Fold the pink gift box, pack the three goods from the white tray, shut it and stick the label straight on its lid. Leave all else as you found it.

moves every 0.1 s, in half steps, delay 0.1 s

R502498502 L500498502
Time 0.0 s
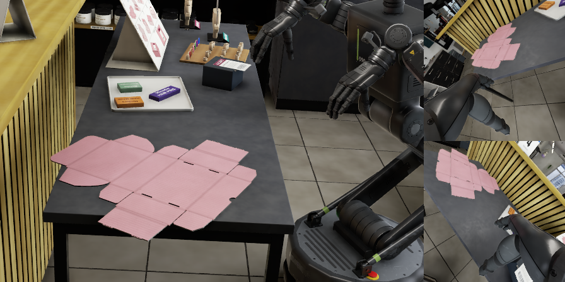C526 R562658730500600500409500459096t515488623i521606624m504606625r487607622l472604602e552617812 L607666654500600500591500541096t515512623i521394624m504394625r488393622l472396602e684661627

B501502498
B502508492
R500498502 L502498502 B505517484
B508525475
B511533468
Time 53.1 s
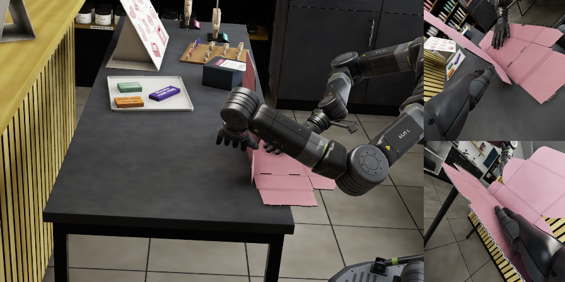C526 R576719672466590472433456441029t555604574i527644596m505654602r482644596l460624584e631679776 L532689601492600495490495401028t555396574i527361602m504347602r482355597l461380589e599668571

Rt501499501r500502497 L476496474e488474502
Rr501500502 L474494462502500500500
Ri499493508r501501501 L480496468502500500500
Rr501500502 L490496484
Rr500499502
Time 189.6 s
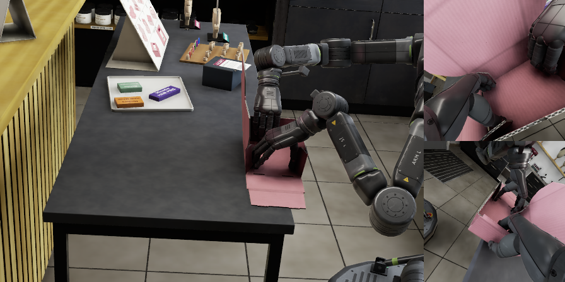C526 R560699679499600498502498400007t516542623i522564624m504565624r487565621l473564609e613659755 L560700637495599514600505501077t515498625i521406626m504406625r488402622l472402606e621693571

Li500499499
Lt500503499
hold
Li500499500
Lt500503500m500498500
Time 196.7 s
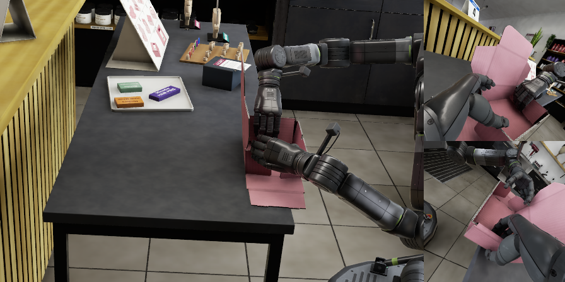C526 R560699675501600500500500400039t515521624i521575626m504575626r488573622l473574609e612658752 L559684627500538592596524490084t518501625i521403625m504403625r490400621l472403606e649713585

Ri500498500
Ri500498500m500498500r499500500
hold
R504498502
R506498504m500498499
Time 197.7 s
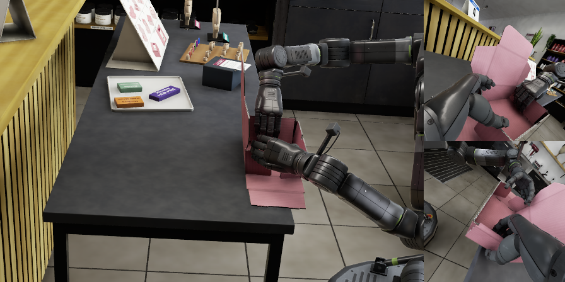C526 R561699675501600500500500400036t515521625i521572626m504572625r487573622l473574609e612658752 L559684627500538592596524490084t518501625i521403625m504403625r490400621l472403606e649713585

L502508508500500502500t499467499i499518501m500511500
L502508510500500502500t500456493i499524499m500514499r498505501l500501500
L502508510500500502500t501464490i500521497m500513498r497505501l500501500
Rm499500500 L502508508t498516500i501498499m500505500r498510500l500505500
L502508508500502500500t497534504i501484501m500495501r498505500l499500500
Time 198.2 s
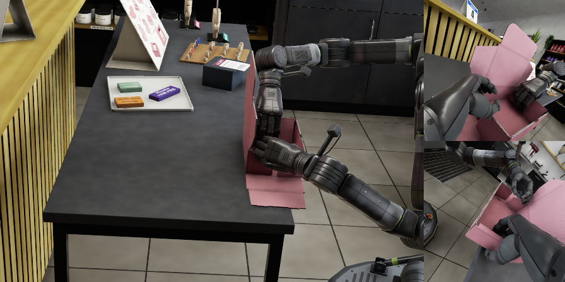C526 R561699675501600500500500400036t515521625i521572626m504572625r487573622l473574609e612658752 L560685628499538592596528490016t518456619i520430624m504420624r490409621l473412610e650714586

Lt497535504i500483501m500492501l499499500
Lt498519500i500491500r497502501l499497499
Rm501500500 Lt499510499l499496499
L500498502500500500500t499507500l499496499
Lr496503500l499495498
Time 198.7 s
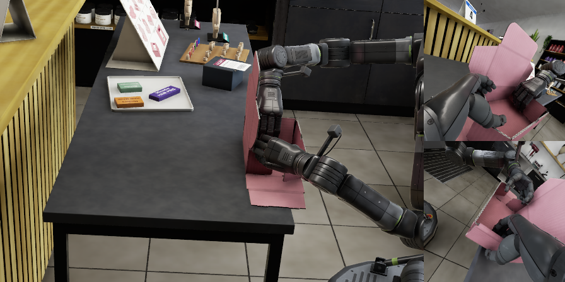C526 R561699675501600500500500400036t515521625i521572626m504572625r487573622l473574609e612658752 L560685629499538592595529489068t516495624i521412626m504412625r490411622l473413610e650714587

Ri500500499 Lt499502500l499495498
Lt500498500r496502500l500495498
Lt500496500r496501500l500494498
Ri500500501 Lr496501500l500494497
Ri500500501
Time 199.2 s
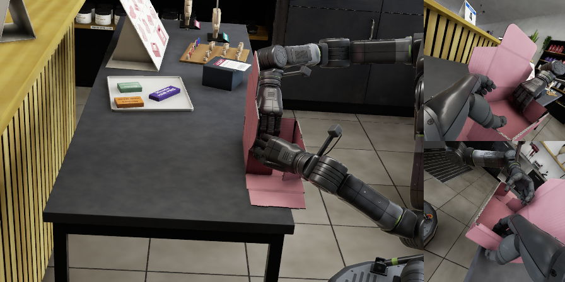C526 R561699675501600500500500400036t515521625i521572625m504573625r487573622l473574609e612658752 L559684629498538592595530489068t515496624i521412626m504412625r488413622l472409609e649714587

hold
L502504502r497500500
L506508502500500494500
L506510502
L506510502500500494500l500496498
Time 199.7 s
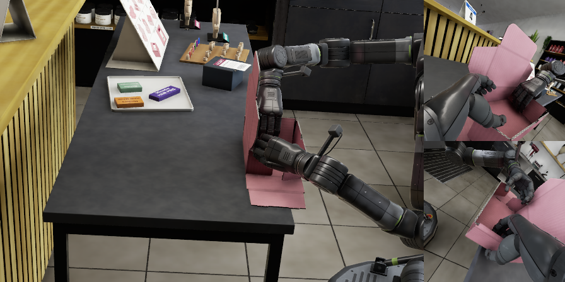C526 R561699675501600500500500400036t515521625i521573626m504573625r487573622l473574609e612658752 L560685629498538592595529490067t515494624i521412626m504412625r488411621l472408608e650714587

hold
Ri500499499m500499500 Lr496503501
hold
Rt500503500i500499500r500497500l499497500 Lr496504501
R500496502t500506499i500501500m500501500r500494500l499495500 Lr496505501
R498494504l500494500
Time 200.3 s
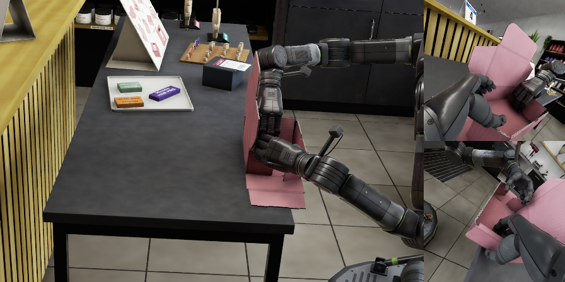C526 R561699675501600500500500400035t515523625i521572625m504572625r487571622l473573609e612658752 L560685629498538592595529490067t515494624i521412626m504412625r488410622l472407608e650714587

Rt500505500i500501500r500499499l500495500
R500496506t500506499i500497500m500498500r501497499l500500501 Lr496506500l499498499
R502496508t502521494i499488498m500493499r501495499 Lt499501500
R502496510t504535485i499480495m500489497r501494498 Lr496506500
R502496508t504536482i499480494m500489496r500493498
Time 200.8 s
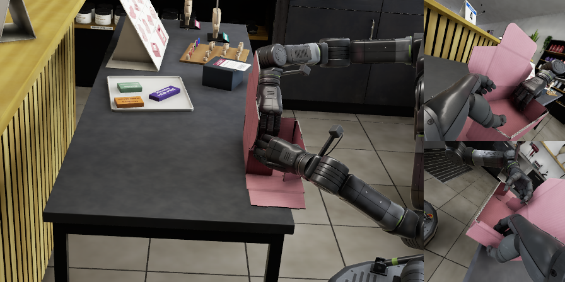C526 R561698677501600501500501400021t516533623i521567625m504569625r488567622l472570610e613658753 L560685629498538592595530490067t515494624i521412626m504412625r488411622l472407608e650714587

R502496502t503531484i500482494m500490497r500495499l500499499 Lt499500500r496506500
R500494500498498502500t502524488i500484494m500493498r500497500l500495499 L502508504t500499500
R500494502i500483494r500497500
Rt502525487i499481493m501492498r500497499l500495500
R502496502t502526486m501491497r500496499l500496500
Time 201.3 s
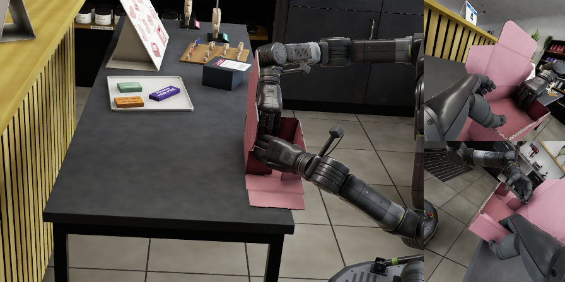C526 R561697678500600500501500400003t517544620i521562624m504562623r488563621l472566609e613658754 L560685629497539592595530490067t515494624i521412626m504412625r488411621l471407608e650714587

R502496502i499480492m500490497 Lr496506500l500497498
R500494502t501526486i499479492m500490496l500497500
hold
Rt501527486m501489496r501495498 Lr496507500
Lt500501500
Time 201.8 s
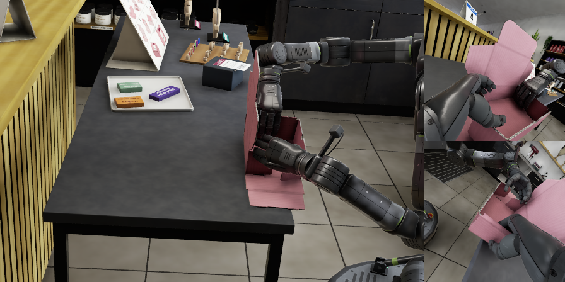C526 R561697678500600500501500400003t517543621i521561624m504561624r488562621l472562609e613658754 L560685628497539592595530490066t515494624i521412626m504412625r488411621l471407608e650714587

hold
hold
R502500504t501528485i499478491m500488495l501498500
R502506504
R500512502500502500500
R500514502 Lr496506501
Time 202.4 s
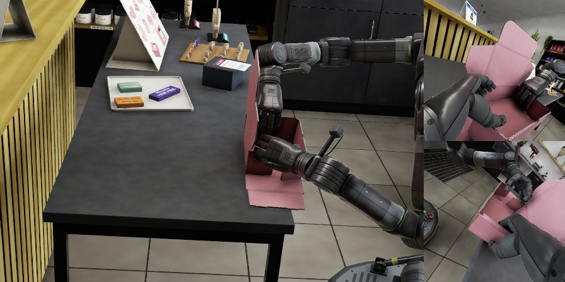C526 R561697678500600500501500400003t517543622i522561625m504561625r488561621l473561609e613658755 L560685629498539592595530490067t515494624i521412626m504412625r487412621l471406608e650714587

R500514502
R500514502
R500518502
R500522502
hold
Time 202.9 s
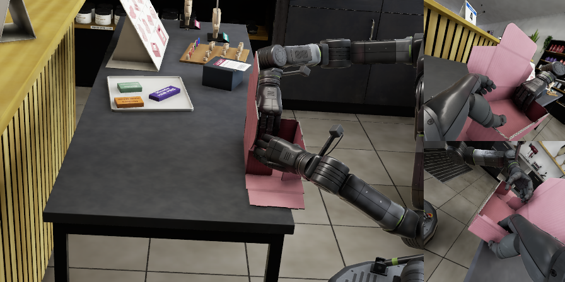C526 R561699678500600499500499400003t517542622i522560625m504560624r488561620l473561609e613659755 L560685629498539592595530490067t515494625i521412626m504412625r487411622l471406607e650714587

Rt504532481i498481492m500491496r500498500l500498499 Lr497507500l501498499
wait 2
R500524502
R500528502 Ll501499499
R500532502 Lt499500499
R500534502
R500534502
Lt499501500
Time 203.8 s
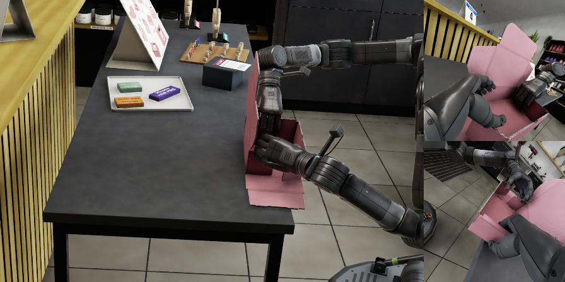C526 R561699678499600498501498400003t517542622i521560625m504560624r488561621l472560609e613660755 L560685629498539592595530490066t515493624i521412626m504412625r487412622l471406607e650714587

R500536502
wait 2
Rr500497499l500499500
Lr498507500
Lt499501501
hold
Ll501499499
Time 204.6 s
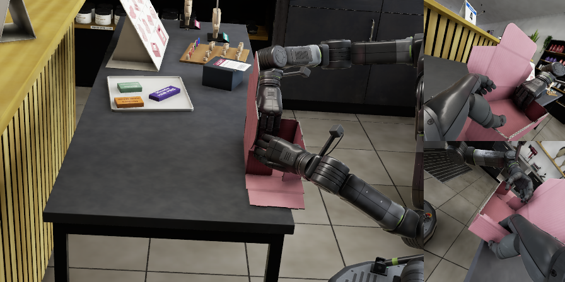C526 R561700678499600498501498400003t517542622i521560624m504560624r488560621l472560609e613660755 L560685629498539592595530490068t515495624i521412626m504412625r487412622l472406607e650714587

L504500502
L508488502500500498500
L510464500t500499499
L510438502498500498500r499503500
R500528502 L508420508490498498500r500497500l500499500
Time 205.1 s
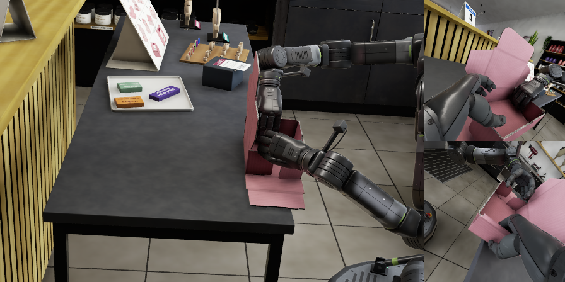C526 R561700678499600498501498400003t517542622i521560624m504560624r488560621l472560609e613660755 L562680629498539592595529490067t514494625i521412626m504412625r485418622l472408608e650714586

R500520502 L506420518478498498500t501500500r501494500l500499500
R498514500504500498500 L506416530468496498500l500501500
R496510500502496498500 L508414542464496496500r502497500
R490510500502492500500 L511418556464496496500r501499500
R486510502502490500500e492490478 L513426566466496498500
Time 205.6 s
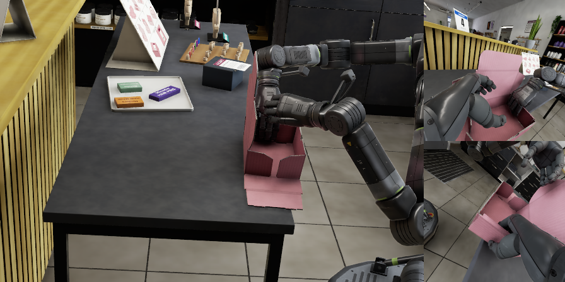C526 R560699678500600499503499400003t517542622i521560625m504560624r488560621l472560609e613659754 L564660635497559581596524486067t515494624i521412626m504412625r487412622l472410609e637699570

R486510502502490500500e494486480 L515444566468496498500l500501501
R490510504500492500500e494490484 L515460562472496498500
R494512504500494500500e496494486 L513470560476498498500l500500501
R496514504e498498490 L510480552480498500500
Re498502494 L506492538486496500500e532288470
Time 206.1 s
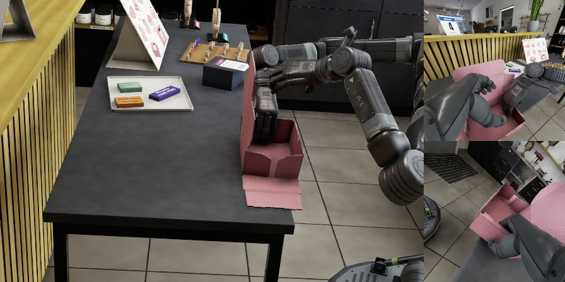C526 R557699678500600499510499401002t518543622i521561625m504560624r488560620l473559609e612656750 L567649650496578562597518483067t515494624i521412626m504412625r487412622l472411609e620661554

R500516502502500500500 L506498532488496498500e548284494
R500518502 L506500534488498498500e532314524
R500520502 L506500540490500498500e504374538
R500522502t502531482i499479491l500499500e500500500 L506502540488500498500e486414542
R500526502502502500500e500498502 L512514552480498498500e471400566
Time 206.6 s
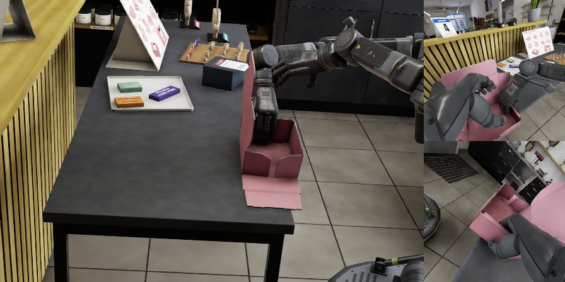C526 R557699678500600499510499401002t518543622i521561625m504560624r488559620l473559609e611656749 L569649658496585553597515483067t515494624i521412626m504412625r487412622l472412609e627613555

R500530504e500502504 L521530570470496498500e459370606
R500530504 L527550578464496498500e451372634
R500530504 L529564570462496498500e437414635
L530572552464496498500e423460621
L532576538464496496500e415492611
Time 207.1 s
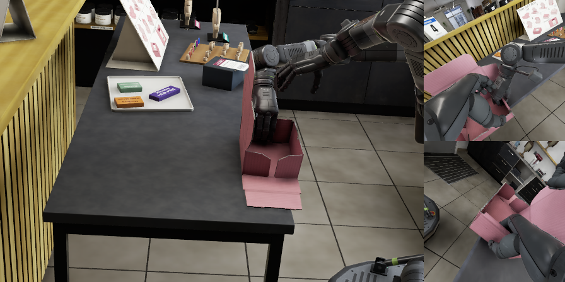C526 R557700678499600498510498400002t517543622i520561625m503560624r488559620l473559609e611654750 L576660673496596526598509483067t515494624i521412626m504412625r487412622l472412609e616585582

L532572524468496496500e419516597
L530570516470496498500e405554577
L524556508476496498500e406578551
L512532504486498498500e440560525
hold
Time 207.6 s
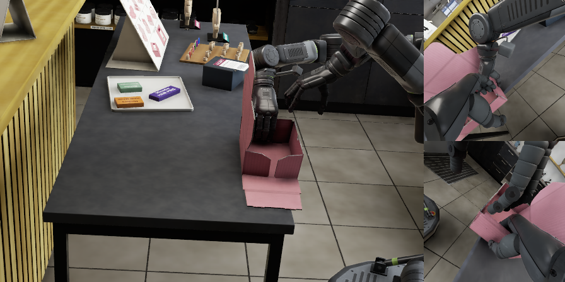C526 R557700678500600498510498400002t517543622i520561625m503560624r488559620l473559609e611654750 L583677677497600501599503485067t515494624i521412626m504412625r487412622l472412609e593593604

hold
hold
hold
hold
L486514498500498500500e486522496
L478528498500496500500e470544492
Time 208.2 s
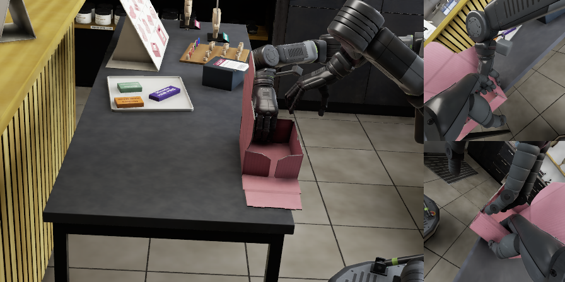C526 R557700678499600498510498400002t517543622i520561625m503560624r488559620l473559609e611654750 L583678677497600500599503485067t515494624i521412626m504412625r487412622l472412609e590596605

L480536498e466556496
L490532500e472548500
L498520500e482532500
hold
Lm500498502
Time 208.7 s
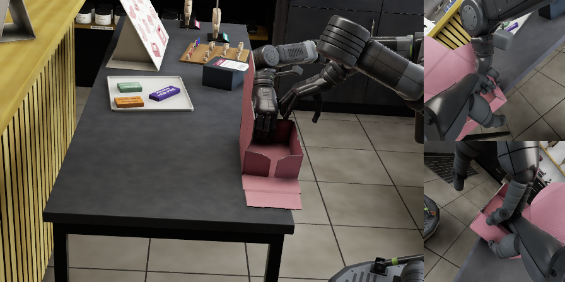C526 R557700678499600498510498400002t517543622i520561625m503560624r488560620l472559609e611654750 L580683677496600500599504487066t515494624i521412626m504413623r487412622l472412609e584606604

Lm500498503
hold
hold
Lm500497503
hold
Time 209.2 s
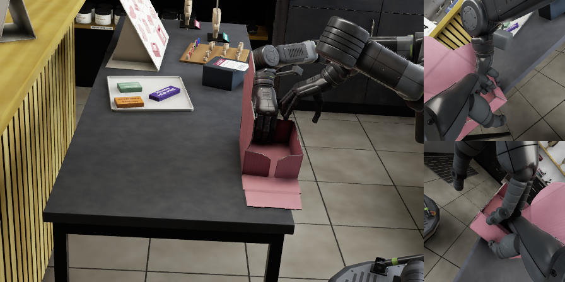C526 R557700678499600498510498400002t517543621i520561625m503560624r488560620l472559609e611654750 L580683677495600500599505487066t515494624i521412626m504413624r487412622l472412609e584606604

L500516500
L500522500m500496503
L502528498
L502528498m501495503
L502530498
